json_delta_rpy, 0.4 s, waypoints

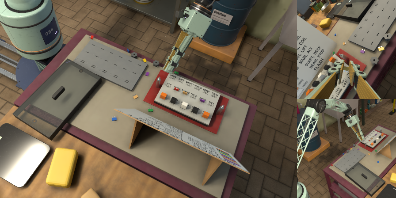R 879 -78 958, -11 -67 -74, -45 69 -56, 17. Base. Camera 1022 -716 1800, -16 47 -87, 89 44 8

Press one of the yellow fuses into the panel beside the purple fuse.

{"arm": {"position": {"x": 101.6, "y": -15.1, "z": -0.8}, "rotation": {"roll": -13.0, "pitch": 25.2, "yaw": 20.9}, "grip": 0.00}, "base": {"forward": 0.1, "left": 0.0, "turn_left": 0.0}}
